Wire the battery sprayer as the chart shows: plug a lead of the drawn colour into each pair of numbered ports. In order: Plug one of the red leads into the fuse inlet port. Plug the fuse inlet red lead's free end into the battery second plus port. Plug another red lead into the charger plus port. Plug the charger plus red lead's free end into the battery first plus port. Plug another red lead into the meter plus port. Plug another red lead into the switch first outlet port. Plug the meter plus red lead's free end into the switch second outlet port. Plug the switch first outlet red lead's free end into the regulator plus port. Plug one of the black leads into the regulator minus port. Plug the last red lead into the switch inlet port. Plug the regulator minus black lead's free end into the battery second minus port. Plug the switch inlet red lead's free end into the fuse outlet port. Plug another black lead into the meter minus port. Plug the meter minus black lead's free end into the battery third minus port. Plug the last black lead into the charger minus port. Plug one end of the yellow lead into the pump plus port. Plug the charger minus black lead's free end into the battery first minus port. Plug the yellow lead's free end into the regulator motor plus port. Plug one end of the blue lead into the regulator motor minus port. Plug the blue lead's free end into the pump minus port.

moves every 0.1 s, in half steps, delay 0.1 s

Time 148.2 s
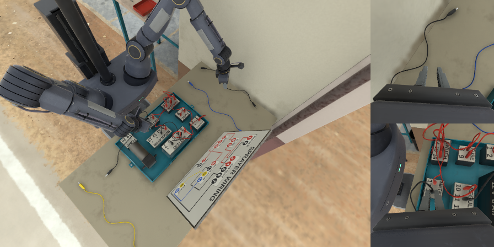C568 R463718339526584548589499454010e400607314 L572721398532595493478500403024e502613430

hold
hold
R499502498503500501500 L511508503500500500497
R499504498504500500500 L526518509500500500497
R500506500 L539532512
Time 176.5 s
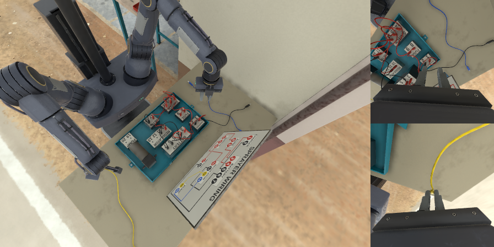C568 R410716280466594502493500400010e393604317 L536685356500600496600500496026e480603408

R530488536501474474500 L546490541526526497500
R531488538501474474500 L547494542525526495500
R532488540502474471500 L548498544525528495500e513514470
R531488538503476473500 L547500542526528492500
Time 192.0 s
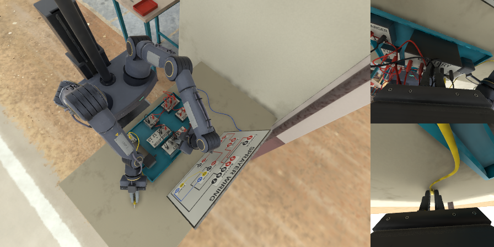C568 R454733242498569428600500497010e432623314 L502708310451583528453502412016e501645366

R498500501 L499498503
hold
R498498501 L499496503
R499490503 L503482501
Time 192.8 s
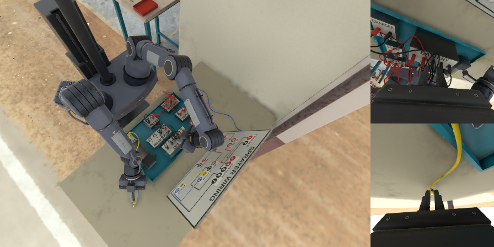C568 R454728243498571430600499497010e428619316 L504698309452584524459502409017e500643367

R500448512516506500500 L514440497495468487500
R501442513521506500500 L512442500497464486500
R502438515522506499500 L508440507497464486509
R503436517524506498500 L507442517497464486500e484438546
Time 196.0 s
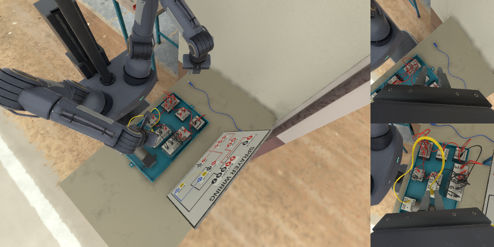C568 R474691314520587545592500460010e395607311 L519676384497596527599500511026e477600429

R504556523520508491500 L501554518514464501500
R500560512520506491500 L502556515514464504500e515506450
R500560504519506489500e519528464 L500556516514466504500
R499556503517506490500 L502556515515464506500
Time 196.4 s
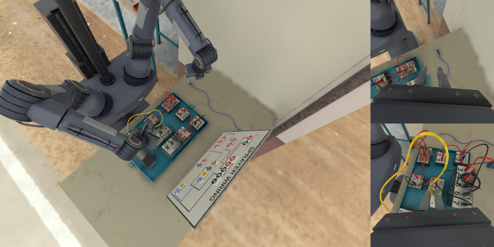C568 R475704317528578556590500456010e398612304 L520689387486593535593500537026e481601420

R498548501512504493500 L502554515513464507500
R498542501507502496500 L502558515511464507500
R498534501 L500554516510468506500
R498528501 L499546514507474505500
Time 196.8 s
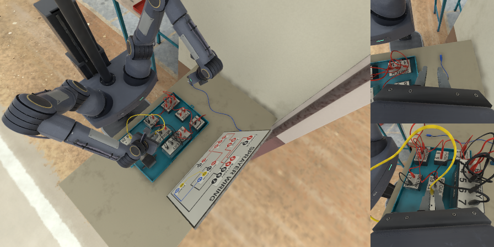C568 R475713317531573560589500454010e401617298 L520701390472588538581500559026e487605410

R498520501 L499538510505482504500
R498510501 L499522507
L499506503
hold
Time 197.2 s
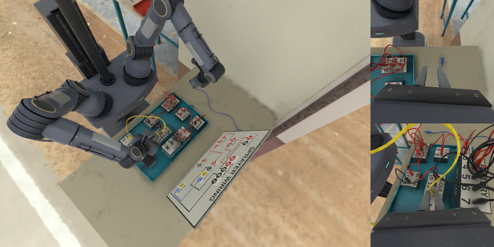C568 R475716317531573560589500454010e402619297 L521706391467587538576500565026e490607407

hold
hold
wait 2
R501502502502500499500 L500512512506500503500
R503504501503500498500 L501524522511498507500
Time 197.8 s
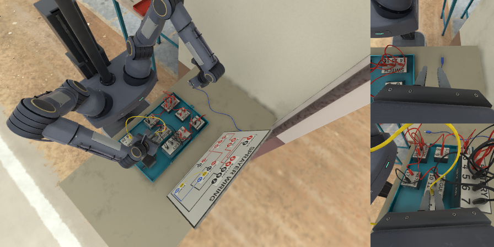C568 R475716317531573560589500454010e402619297 L521706391467587538576500565026e491608406

R503508501 L505538534518498515500
R499508503 L505546541523498521500
R498508501 L505554545527500524500
R498508501 L504552544526500522500
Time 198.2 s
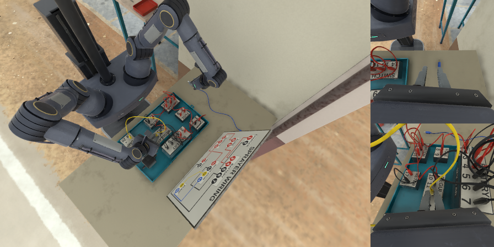C568 R476718317532572561589500454010e403620296 L522715399457575549575500566026e500617396

R498508501 L503552542526498522500
R498508501 L501552538526498522500
R498506501 L499546526518500515500
L497536515509500508500
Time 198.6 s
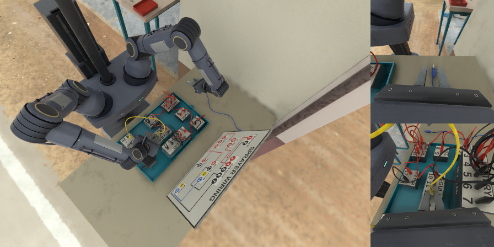C568 R476720317532572562589500454010e404621295 L522726407445557561574499567026e510632388

L495520507
hold
hold
hold
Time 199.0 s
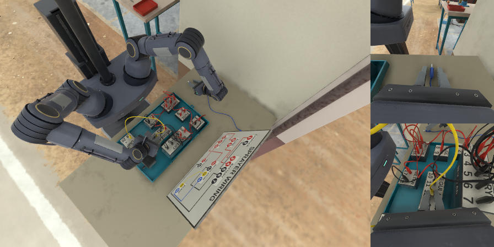C568 R476720317532572561589500454010e404621295 L522730408444554563574500567026e512635387

hold
hold
R498510501 L498508504500504500500
R498518501 L497516506
R498524501 L496518505498504501500
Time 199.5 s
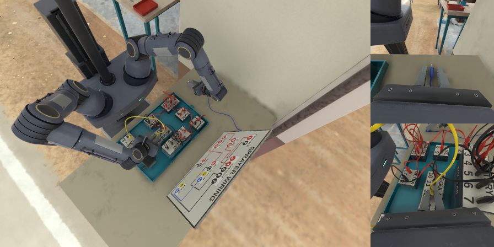C568 R476721317532572562589500454010e404622294 L522732408445554564576500565026e512635386

R499524503 L498512504
L498506501
R498520501
hold
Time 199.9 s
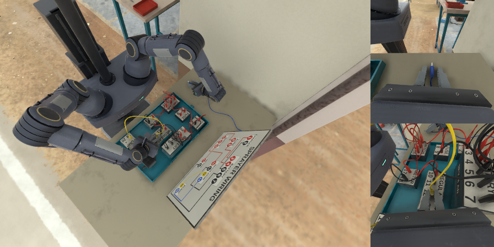C568 R476722317533571563589499454010e404623293 L521733409446554564576500565026e512637386

L500498500499500498474
hold
hold
hold
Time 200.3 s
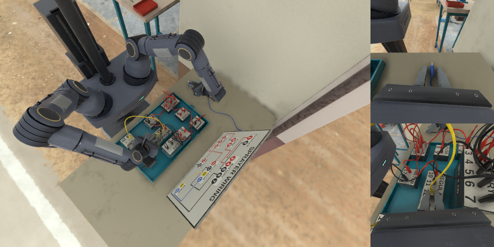C568 R475722317533570563589499454010e404623293 L522733409446555564576500565015e512636386

hold
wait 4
R499510503
R499500503
R499498503
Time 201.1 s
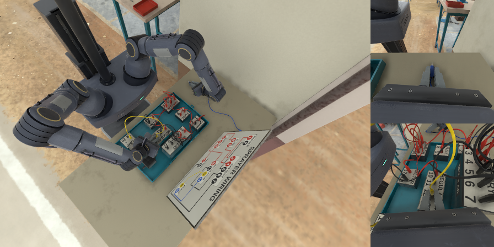C568 R476722317532571563589500454010e404623294 L522733409446555564576500565010e512636386

hold
R498498501
hold
R498498501500500500510
R498498501500500500507
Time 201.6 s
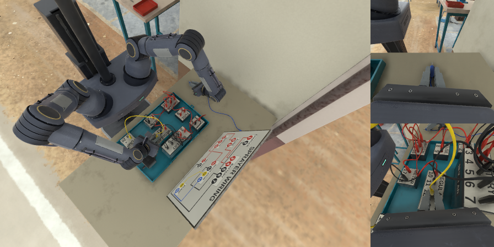C568 R476722317532572561589500454010e404622294 L522733409446555564576500565010e512636386

hold
hold
R498496501 L498498501
R495484496 L498480501
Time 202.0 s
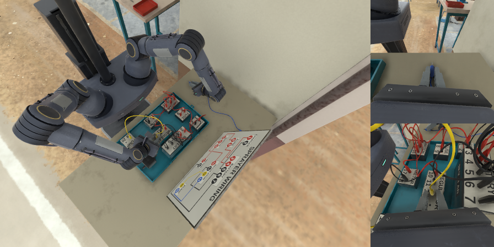C568 R476721317532572561589500454017e404622294 L522733409446555564576500565010e512636386

R494466490500502500500 L502460499499500498500
R490446483498508501500 L507438492491502492500
R485432478495514503500 L513422483482504485500
R480420477491522505500 L519416478477506479500
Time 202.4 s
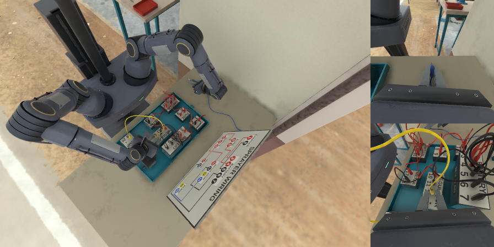C568 R474713314534573560587500451017e398616299 L523724407449560562577500564010e506625392

R475412475490528506500 L525418475474506478500
R465410478489532509500 L525416472471506477500
R454414484490534510533 L526412469468506477500
R439430486490534510500 L528408468469508478500
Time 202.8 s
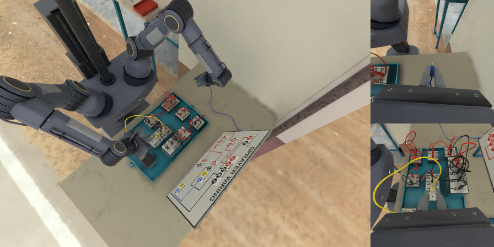C568 R468695309541579546575500434017e383605313 L528706401463579549579500561010e495610406

R426444482490534510500 L533400465469508478500
R414462477493534511500 L532398463468506477500
R409478478493534511500 L530402464468506479500
R405488478493534513500 L530400464468508479500
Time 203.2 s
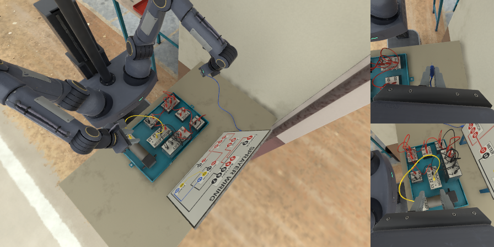C568 R452684305544585530555500417050e365601329 L535685394479593531582500557010e486603419

R405492478493532513500 L533400465468508479500
R404496476494532515500 L531398466468506479500
R402498477494534515500 L529398465468506479500
R402500477494534515500 L526398465466508480500
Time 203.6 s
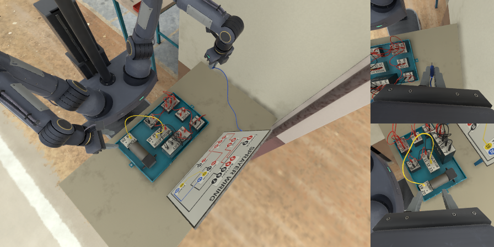C568 R432683300541590515533500406050e352602343 L542664386495600508585500552010e481601428

R404500476497534515500 L520400466466508480500
R407500477499532514500 L510404469466506480500
R404500476499532514500 L498402471466506480500
R402500477500534516500 L481402474464506481500
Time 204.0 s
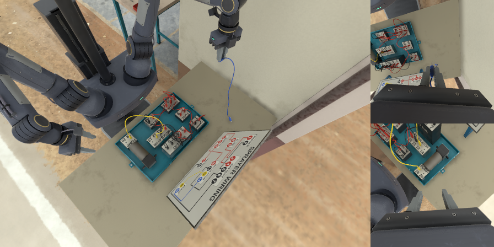C568 R412683295535594504509500400050e347604354 L546643379509598484588500548010e477601434

R402500477500534516500 L467404478465506483500
R410502479499532514500 L452408481465508483500
R420504481501528513500 L441410481466508485500
R436504484501520511500 L431408479466508485500
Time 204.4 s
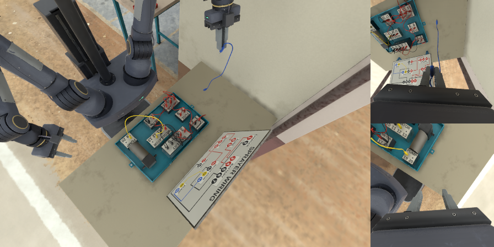C568 R392684290524597496485500401050e348604361 L538623374520589459590500543010e471601447

R456502491501510506500 L425414478470508487500
R478502494501504502500 L422424471475508489500
R492500498 L414430461479510491500
L413446448485512494500
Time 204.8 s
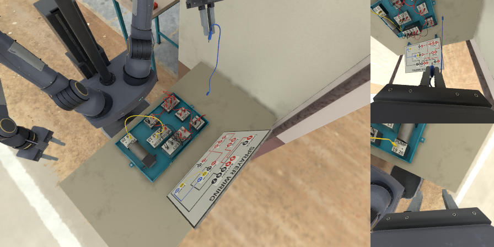C568 R384684288521598496478501403050e349604362 L522605369525576440593499538010e469604456

L413460439489514497500
L411476428493516499500
L414486425496516500500
L414494420498516501500
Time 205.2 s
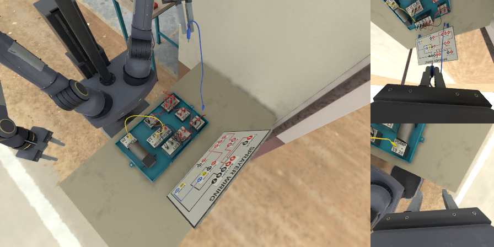C568 R384684288521598496478500403050e349604362 L503598355520571433596500528010e470603452

L416498421500516500500
L417498418500518500500
L417498418500518500500
L418500420498516501500
